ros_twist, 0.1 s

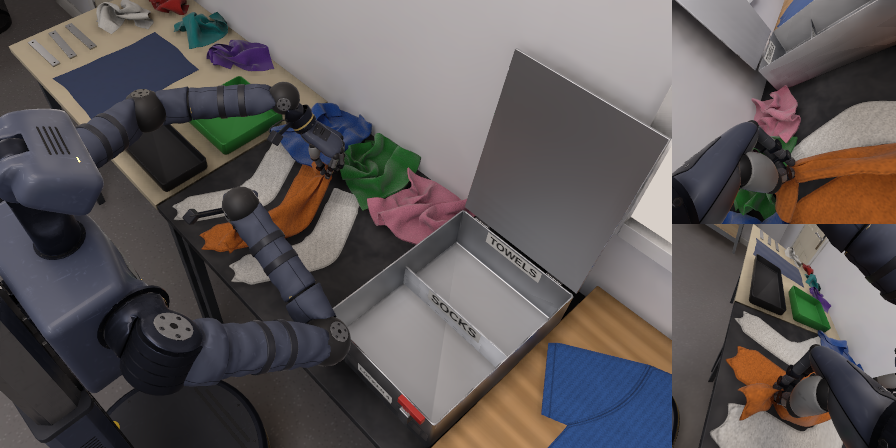R 398 74 911, 0 0 -100, 47 88 0, 0, tips 14 39 124, 22 50 126, 4 51 125, -13 47 122, -28 49 109. L 660 60 910, 0 0 -100, -46 89 0, 0, tips 15 -38 125, 22 -51 126, 4 -51 125, -12 -47 122, -28 -49 110. Base. Camera -26 -738 2062, 41 46 -79, 73 -68 -1

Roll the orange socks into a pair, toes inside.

right_twist: {linear: {x: 0.003, y: 0.054, z: -0.065}, angular: {x: 0.00, y: 0.00, z: 0.00}}
right_gripper: {position: 0.000}
right_thumb: {thumb_x: 0.000, thumb_y: 0.000, thumb_z: 0.000}
right_index: {index_x: 0.000, index_y: 0.000, index_z: 0.000}
right_middle: {middle_x: 0.000, middle_y: 0.000, middle_z: 0.000}
right_ring: {ring_x: 0.000, ring_y: 0.000, ring_z: 0.000}
right_little: {little_x: 0.000, little_y: 0.000, little_z: 0.000}
left_twist: {linear: {x: 0.003, y: 0.057, z: -0.064}, angular: {x: 0.00, y: 0.00, z: 0.00}}
left_gripper: {position: 0.000}
left_thumb: {thumb_x: 0.000, thumb_y: 0.000, thumb_z: 0.000}
left_index: {index_x: 0.000, index_y: 0.000, index_z: 0.000}
left_middle: {middle_x: 0.000, middle_y: 0.000, middle_z: 0.000}
left_ring: {ring_x: 0.000, ring_y: 0.000, ring_z: 0.000}
left_little: {little_x: 0.000, little_y: 0.000, little_z: 0.000}
cmd_vel: {linear: {x: 0.000, y: 0.000}, angular: {z: 0.00}}
